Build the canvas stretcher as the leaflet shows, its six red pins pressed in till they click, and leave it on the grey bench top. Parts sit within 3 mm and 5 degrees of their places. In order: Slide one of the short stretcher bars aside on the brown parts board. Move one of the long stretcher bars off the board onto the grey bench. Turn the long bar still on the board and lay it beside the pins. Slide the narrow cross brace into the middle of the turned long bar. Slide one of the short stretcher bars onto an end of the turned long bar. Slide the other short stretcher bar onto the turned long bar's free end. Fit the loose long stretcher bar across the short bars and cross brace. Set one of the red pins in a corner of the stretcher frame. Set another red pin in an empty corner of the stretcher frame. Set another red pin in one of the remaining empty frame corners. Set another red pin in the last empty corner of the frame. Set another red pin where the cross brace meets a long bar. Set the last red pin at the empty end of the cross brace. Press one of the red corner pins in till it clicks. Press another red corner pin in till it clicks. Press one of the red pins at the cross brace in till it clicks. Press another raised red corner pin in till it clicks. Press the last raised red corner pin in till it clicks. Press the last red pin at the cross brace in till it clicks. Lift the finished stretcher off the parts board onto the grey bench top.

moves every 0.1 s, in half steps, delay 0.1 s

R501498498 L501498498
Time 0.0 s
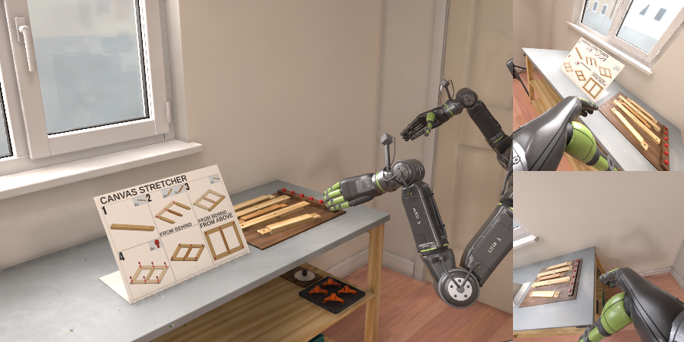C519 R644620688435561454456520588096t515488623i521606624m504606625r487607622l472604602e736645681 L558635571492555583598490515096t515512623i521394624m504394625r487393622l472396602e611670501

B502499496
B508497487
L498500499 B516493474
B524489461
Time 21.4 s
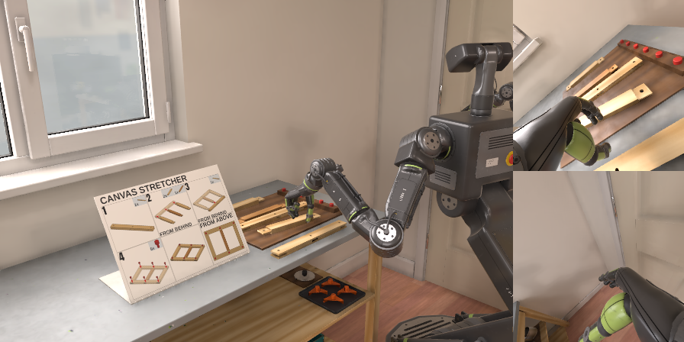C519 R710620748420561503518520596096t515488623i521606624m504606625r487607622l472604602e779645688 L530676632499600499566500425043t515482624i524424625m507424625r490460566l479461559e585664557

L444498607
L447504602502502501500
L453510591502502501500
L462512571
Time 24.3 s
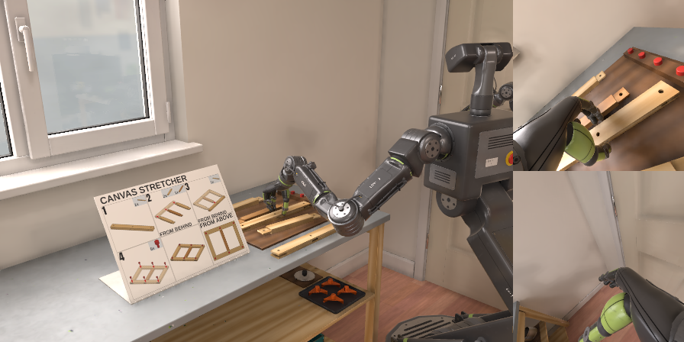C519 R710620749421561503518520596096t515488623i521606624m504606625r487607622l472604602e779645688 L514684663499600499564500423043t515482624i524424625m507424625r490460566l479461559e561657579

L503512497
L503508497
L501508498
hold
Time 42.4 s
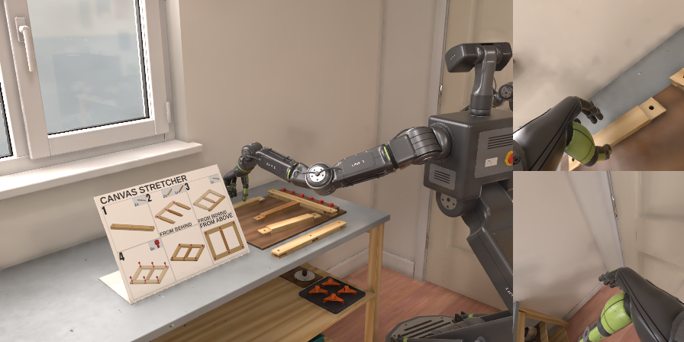C519 R710620749421561503518520596096t515488623i521606624m504606625r487607622l472604602e779645688 L478679688500600499567500426046t515484624i524423626m506422625r490460566l478461560e549641621

hold
hold
hold
L501496498
hold
L501496498
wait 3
L501498498
hold
hold
L501506498
L501518498
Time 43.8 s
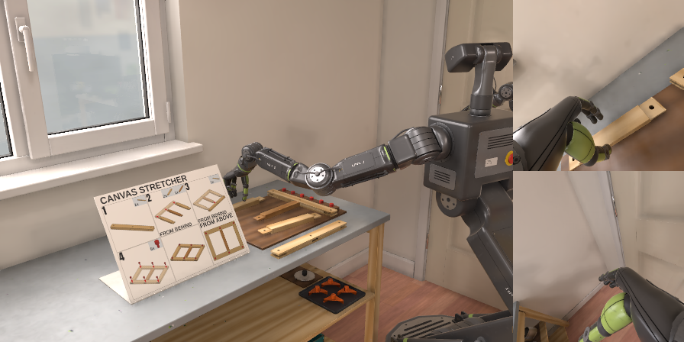C519 R710620749421561503518520596096t515488623i521606624m504606625r487607622l472604602e779645688 L478678688500600499567500426046t515484624i524423626m506422625r490460566l478461560e549641620

L501530498
L501536498
L501530498
L501518498
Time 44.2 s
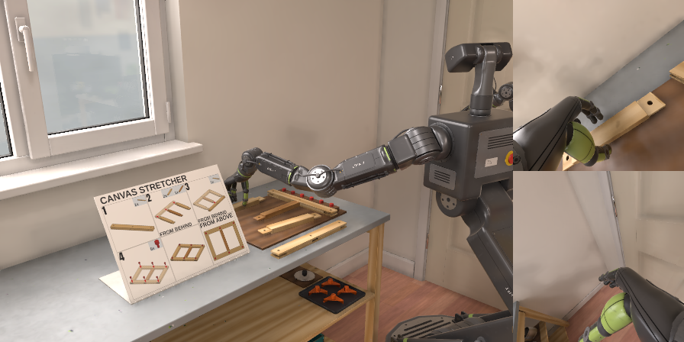C519 R710620749421561503518520596096t515488623i521606624m504606625r487607622l472604602e779645688 L477684687500600499568500426046t515484624i524423626m506422625r490460566l478461560e550643620

L501506498
hold
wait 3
Lt500495500i500506500m500505500
hold
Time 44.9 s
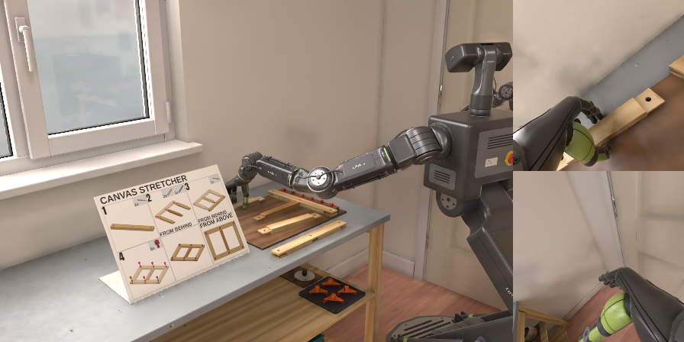C519 R710620749421561503518520596096t515488623i521606624m504606625r487607622l472604602e779645688 L478687687500600499567500426046t515484624i524423626m506422625r490460566l478461560e550644620

Lt500495500i500506500m500505500
Lt500496500i500506500m500505500
Lt500496500i500506500m500505500
Lt500501500i500502500m500505500
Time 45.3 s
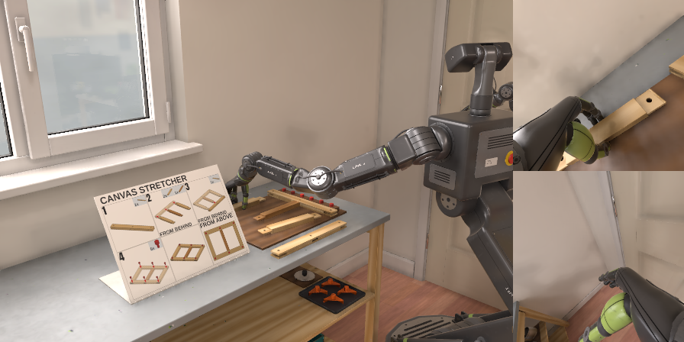C519 R710620749421561503518520596096t515488623i521606624m504606625r487607622l472604602e779645688 L478687687500600499567500426035t515479624i524429626m506428625r490460566l478461560e550644620

Lt500499500i500503499m500501500
Lt501488497i499507498m500504498r500500499l501500499
Lt502476494i499512497m500508497r500500497l501500497
Lt503469490i498515496m499512495
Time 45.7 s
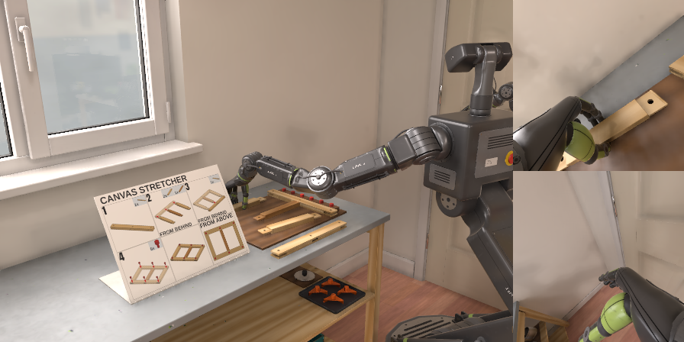C519 R710620749421561503518520596096t515488623i521606624m504606625r487607622l472604602e779645688 L478687687500600499568500426033t515479625i524432626m506431625r490460566l479461560e550644620

Lt503471491r500500497
L502494501t503471491i498516495m499513495r500500497l501500497
L506490507
L511488517r500500497
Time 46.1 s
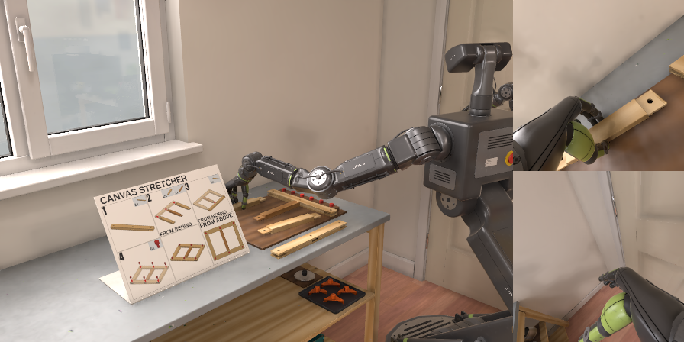C519 R710620749421561503518520596096t515488623i521606624m504606625r487607622l472604602e779645688 L478687687500600499568500426030t515477624i524432626m506431625r490460562l479461556e550644620

L516492525r500500497l500500498
L520496533500502500500
L518502530
L512506519r500499498l500499498
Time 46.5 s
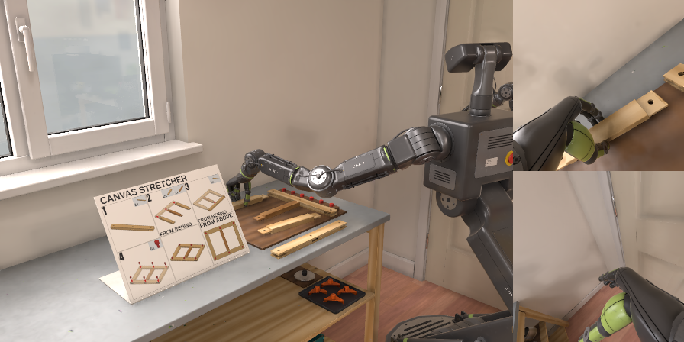C519 R710620749421561503518520596096t515488623i521606624m504606625r487607622l472604602e779645688 L480686693500600499567500426030t514477624i524432626m506431625r491460559l479461553e551643624

L507506509
L504504501
Lt504471491r499499499l500499499
hold
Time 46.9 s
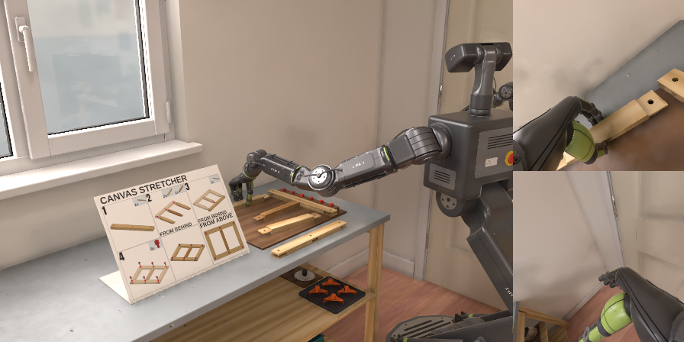C519 R710620749421561503518520596096t515488623i521606624m504606625r487607622l472604602e779645688 L482687696499600499567500426030t514477624i524432625m506431625r491459557l479460552e552644626

L501502498
Lr500498499l500499500
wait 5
L504500501500498500500
L505500504500496500500
L508500507500496500500
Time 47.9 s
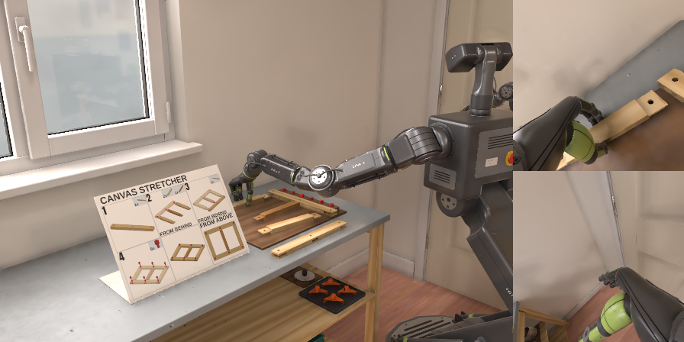C519 R710620749421561503518520596096t515488623i521606624m504606625r487607622l472604602e779645688 L482687696499600499567500426030t514477624i524432625m506431625r490457556l478458551e552644625

L509500510500496500500
L509500510500496500500
L510500508
L512500509
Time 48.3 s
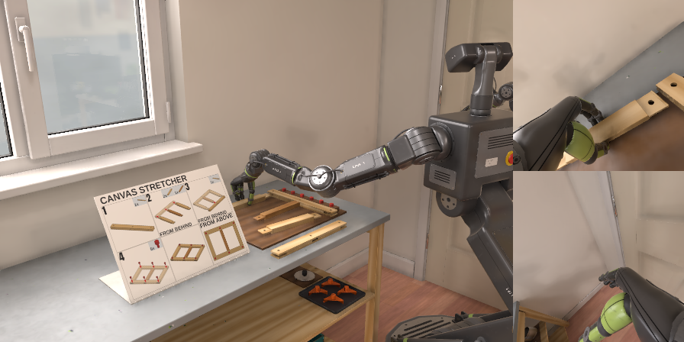C519 R710620749421561503518520596096t515488623i521606624m504606625r487607622l472604602e779645688 L484687698499600499570500428030t514477624i524432625m506431625r490457556l478458551e552645626

L514500509
L512500509
L509500505
hold
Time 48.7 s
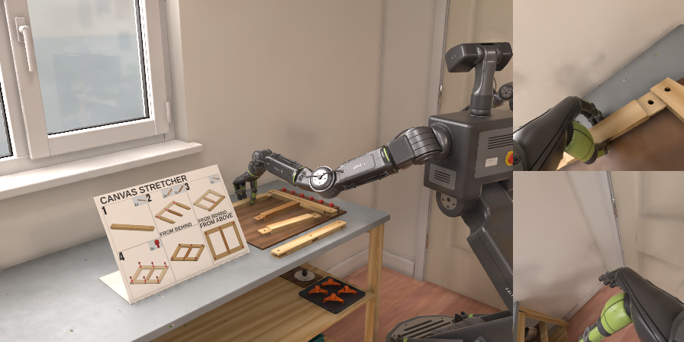C519 R710620749421561503518520596096t515488623i521606624m504606625r487607622l472604602e779645688 L486688700499600499570500428030t514477624i524432625m506431625r490457556l478458551e553646627

hold
L500500500
Lt506471490i497516495
hold
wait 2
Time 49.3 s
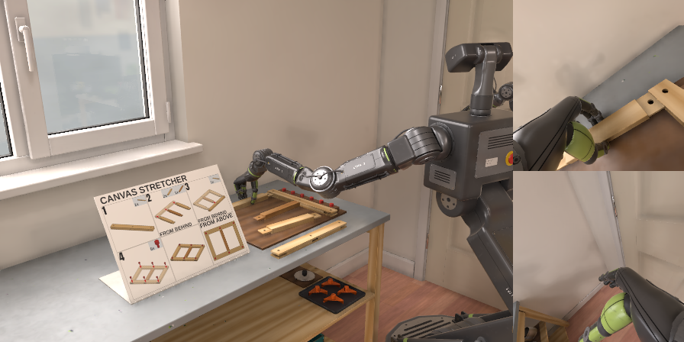C519 R710620749421561503518520596096t515488623i521606624m504606625r487607622l472604602e779645688 L486688700499600499570500428030t515477624i523432625m506431625r490457556l478458551e553646627

hold
hold
L502498501
L505498504
L512498509
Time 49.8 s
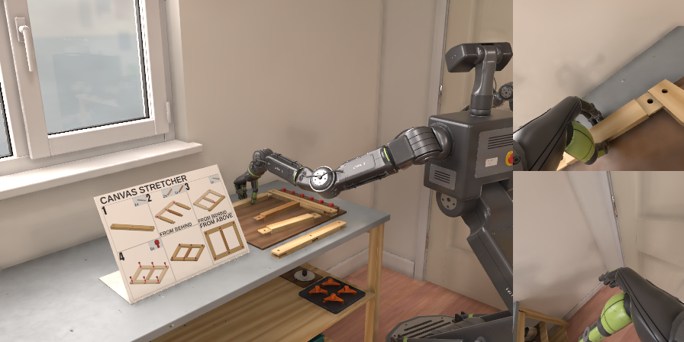C519 R710620749421561503518520596096t515488623i521606624m504606625r487607622l472604602e779645688 L487688700499600499570500428030t515477624i523432625m506432625r490457556l478458551e553646627

L517498513
L520498516500502500500t503471491
L520498516
L515498512
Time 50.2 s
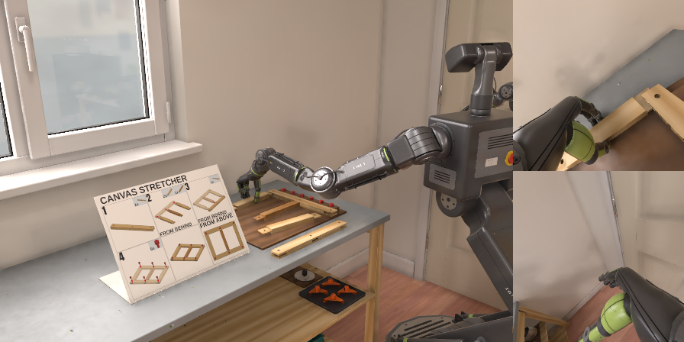C519 R710620749421561503518520596096t515488623i521606624m504606625r487607622l472604602e779645688 L490687703499600499569500428030t517477624i523432625m506432625r490457556l478458551e554647628

L509498505
hold
L504498501t502471491m500512496
hold
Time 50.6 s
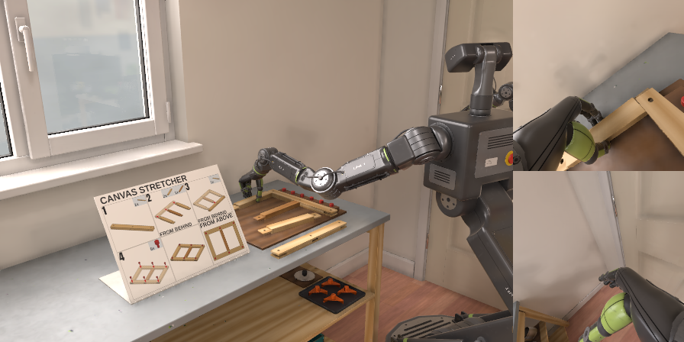C519 R710620749421561503518520596096t515488623i521606624m504606625r487607622l472604602e779645688 L491688705499600499569500428030t516477624i523432625m506432625r490457556l478458551e554647628

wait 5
L504498501500502500500
L504498501500504500500t501471491
L504498501500508500500
L501498498500508500500
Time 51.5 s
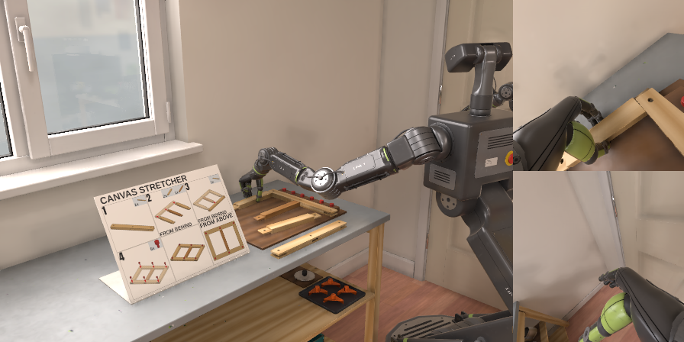C519 R710620749421561503518520596096t515488623i521606624m504606625r487607622l472604602e779645688 L492688705499600499568500427030t516477624i523432625m506432625r490457556l478458551e554647629

L499498497500506500500
L499498497500506500500
hold
hold
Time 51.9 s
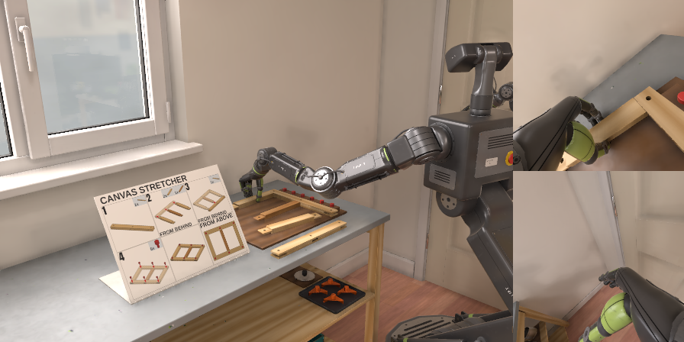C519 R710620749421561503518520596096t515488623i521606624m504606625r487607622l472604602e779645688 L492688705499600499564500423030t515477624i523432625m506432625r490457556l478458551e554647629

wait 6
Lt500485497i500508498m500506498
Lt501500500i500501500m500501500
Lt500502500i500498500m500498500
Lt500504500i499496500m500496500
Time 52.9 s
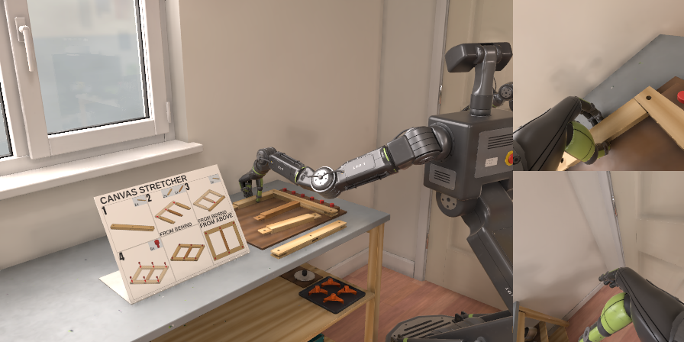C519 R710620749421561503518520596096t515488623i521606624m504606625r487607622l472604602e779645688 L492687705499600499564500423032t516479624i523431626m506431625r490457556l478458551e554647629

Lt499507500i500491500m500491500r500501502l500501501
Lm500492500r500504503l500500503
Lt500503500m500495500r500501505l500501503
Lt500499500i500499500r500501504l501502506
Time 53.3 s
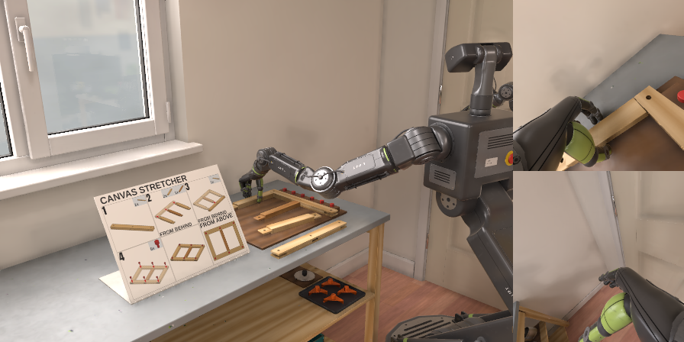C519 R710620749421561503518520596096t515488623i521606624m504606625r487607622l472604602e779645688 L492688705499600499564499423047t515485624i523423626m506423625r490459558l478459553e554647629

L501492498r500498505
L501482498r500501505l500500503
L506466489r500501504l500500502
L514452473500502500500
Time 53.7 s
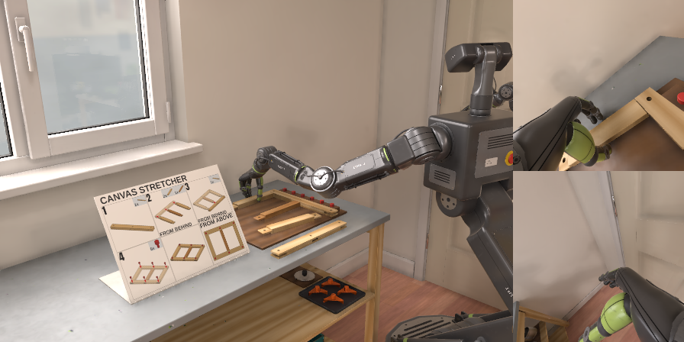C519 R710620749421561503518520596096t515488623i521606624m504606625r487607622l472604602e779645688 L492685705499600499564500423046t515484624i523423626m506422625r490459564l478460558e554646629

L526452448r500500501
L539462421501504498500
L548476401501506498500l501500501
L554488392501506498500
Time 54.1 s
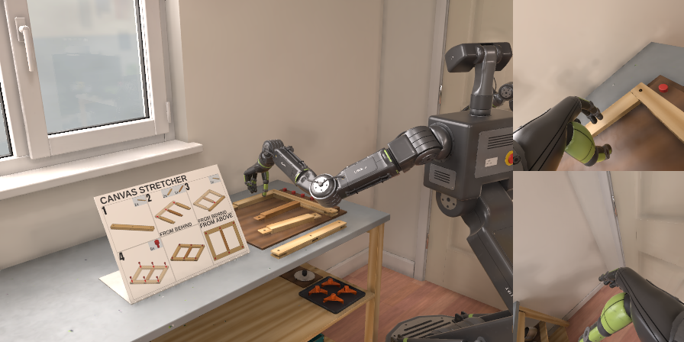C519 R710620749421561503518520596096t515488623i521606624m504606625r487607622l472604602e779645688 L498676693499600500562500422046t515484624i523423626m506422625r490460566l478461559e552649615

L556496391501506498500
L556498393499506497500e515498375
L556498393499508497500e533516395
L556500393e549530405
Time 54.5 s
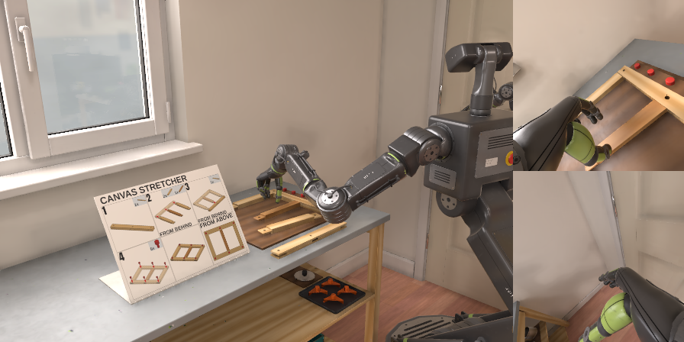C519 R710620749421561503518520596096t515488623i521606624m504606625r487607622l472604602e779645688 L510675670499600500559501419046t515484624i523423626m506422625r490460566l479461560e553650588

L552506396498506499500e559532413
L547510404498506499500
L538514422
L524514447499502497500
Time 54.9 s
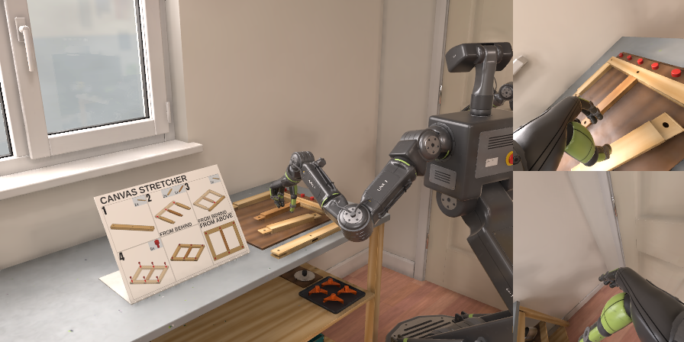C519 R710620748420561503518520596096t515488623i521606624m504606625r487607622l472604602e779645688 L522676649498600500555501417046t515484624i523423626m506422625r490460566l479461560e565657569

L513510471498502499500
hold
L501502498
hold
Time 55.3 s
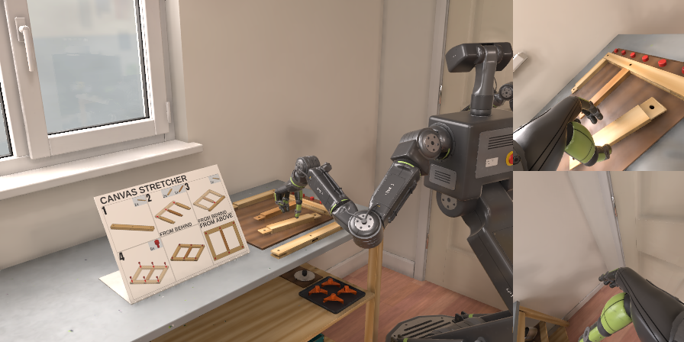C519 R710620748420561503518520596096t515488623i521606624m504606625r487607622l472604602e779645688 L524678644498600500554501416046t515484624i523423626m506422625r490460566l479461560e572660564

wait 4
L499500502
L500500504
hold
L499500502
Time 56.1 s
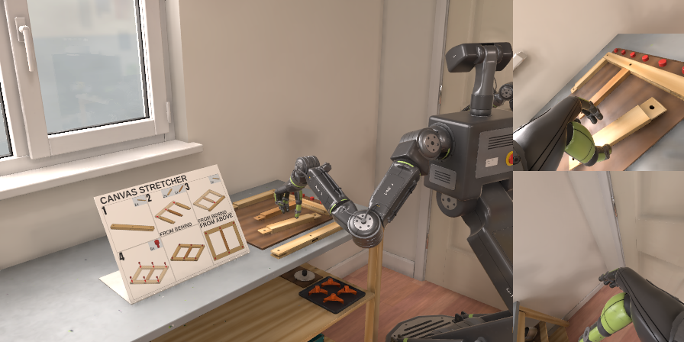C519 R710620748421561503518520596096t515488623i521606624m504606625r487607622l472604602e779645688 L524678644499600500554500416046t515484624i523423626m506422625r490460566l479461560e572660564

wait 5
L500508500
L500520500
L500532500500502500500
L500536500
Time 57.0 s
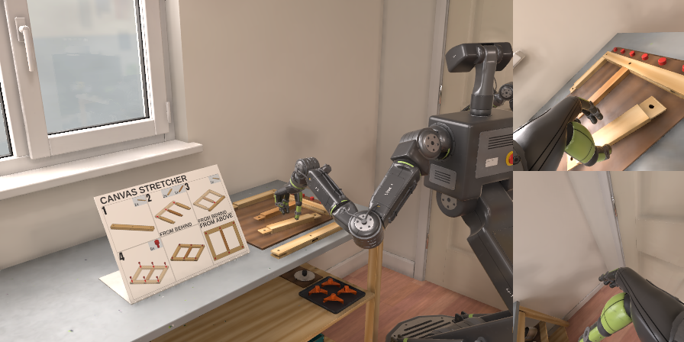C519 R710620748421561503518520596096t515488623i521606624m504606625r487607622l472604602e779645688 L524680644499600500554500416046t515484624i523423626m506422625r490460566l479461560e573660564

L500530500
L499520502
L499510502
hold
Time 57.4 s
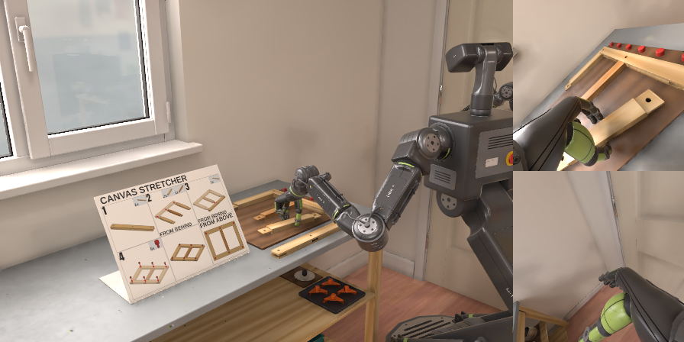C519 R710620748421561503518520596096t515488623i521606624m504606625r487607622l472604602e779645688 L524687644499600500554500416046t515484624i523423626m506422625r490460566l479461560e575663564

hold
hold
Lt500495500i500506500m500505500
hold
Lt500495500i500506500m500505500
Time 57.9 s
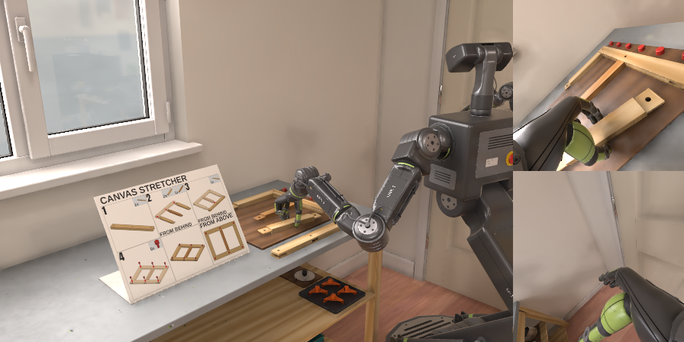C519 R710620748421561503518520596096t515488623i521606624m504606625r487607622l472604602e779645688 L524687644499600500554500416041t515482624i523426626m506425625r490460566l479461560e575663563

Lt500496500i500506500m500505500
Lt500496500i500506500m500505500
Lt500501500i500501500m500505500
Lt500499500i500503500m500501500
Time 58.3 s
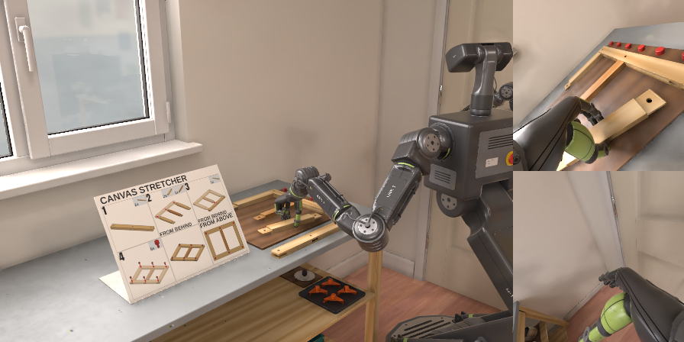C519 R710620748421561503518520596096t515488623i521606624m504606625r487607622l472604602e779645688 L524687644499600500554500416034t515480625i523431626m506431626r490460566l479461560e575663563

Lt501487497i500507498m500504498r500500499l500500499
Lt502476494i499512497m500508497r500500497l500500497
Lt503469490i498515495m500512495
L500496500r500500497
L500494500i498516495m499513495r500500497l501500498
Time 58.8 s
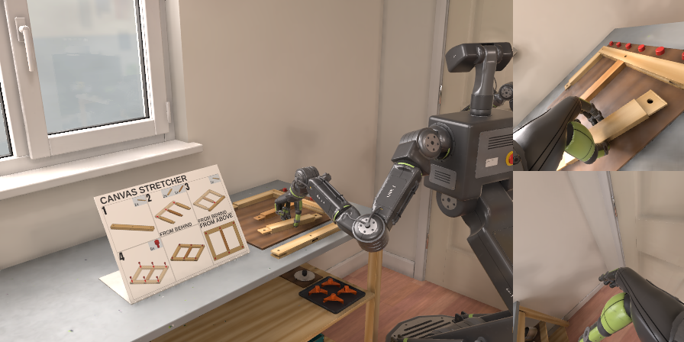C519 R710620748421561503518520596096t515488623i521606624m504606625r487607622l472604602e779645688 L524687644499600500554500416030t515477624i524432626m507431625r490460564l479460557e575663563

L508492497500496500500l501499498
L518490492500490500500r500500497l501499498
L527492485500484500500r500500497l500500498
L535498481500482500500
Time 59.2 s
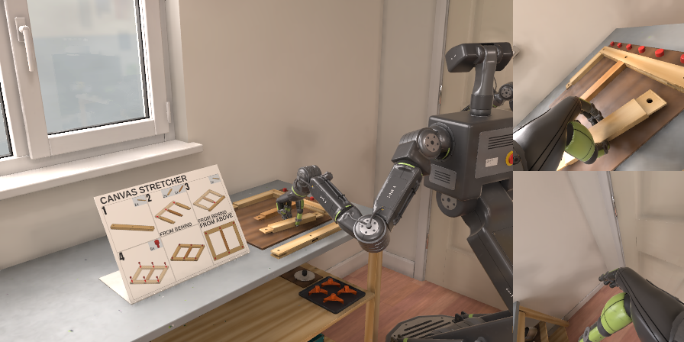C519 R710620749421561503518520596096t515488623i521606624m504606625r487607622l472604602e779645688 L526686643499600500557500418030t515477624i524432626m506431625r490460561l479460555e577663563

L532504482500484500500r500499497l500500498
L521508489498488499500
L510508495
L503508499r499499499l500499499
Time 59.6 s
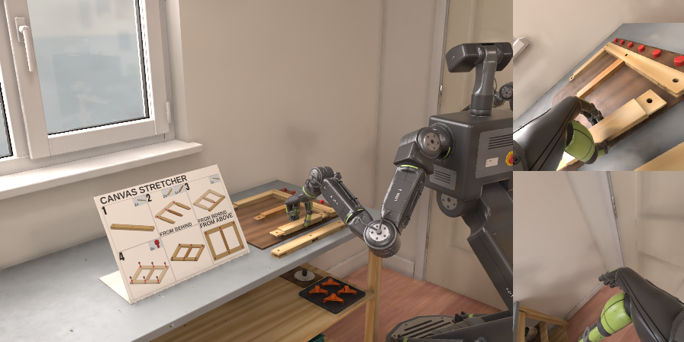C519 R710620748420561503518520596096t515488623i521606624m504606625r487607622l472604602e779645688 L533686639498600499566501425030t515477624i524432626m506431625r491459557l479460553e583666560

L500504500
hold
Lr500499499l500499499
hold
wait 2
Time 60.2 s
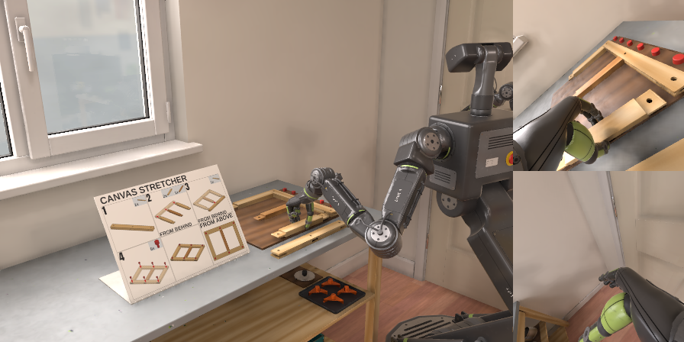C519 R710620748420561503518520596096t515488623i521606624m504606625r487607622l472604602e779645688 L533687639499600499566500425030t515477624i524432626m506431625r490458556l478458551e584666560

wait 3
L501502503500498500500
L504502506
L507502509500496500500
L509502510
L509502510
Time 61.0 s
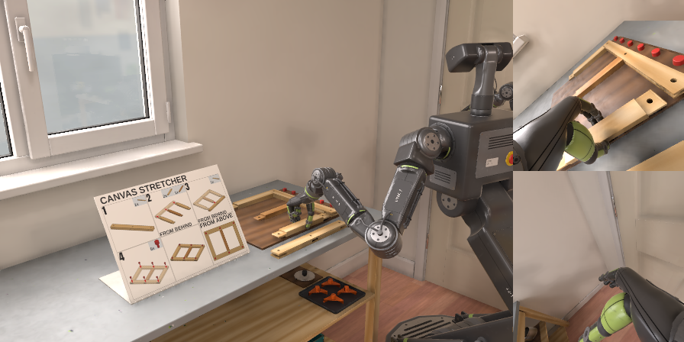C519 R710620748420561503518520596096t515488623i521606624m504606625r487607622l472604602e779645688 L534687640498600499567500426030t515477624i524432626m506431625r490458556l478458551e584667561

L509502510501498498500
L510502512
L512502513
L511502511
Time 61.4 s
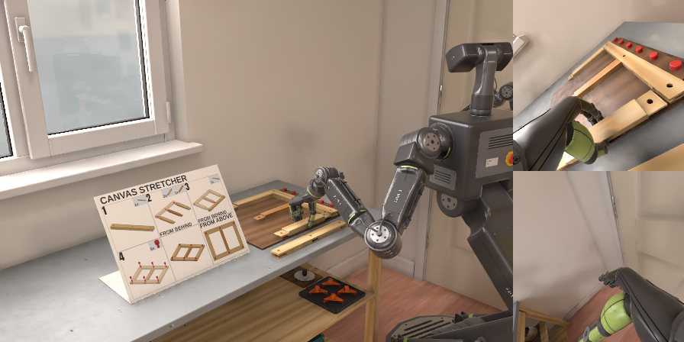C519 R710620748420561503518520596096t515488623i521606624m504606625r487607622l472604602e779645688 L536687642499600500569500427030t514477624i524432626m506431625r490458556l478458551e584668562

L508502507
hold
L501502503t505471491i498517495r500499500
hold
